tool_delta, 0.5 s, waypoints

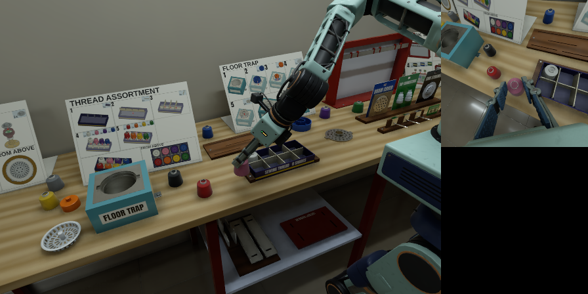R 33 420 620, -49 81 32, 56 1 83, 39. Base. Camera 1339, -4 52 85, 100 8 0

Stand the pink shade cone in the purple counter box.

R505650489510501487491 B500500500
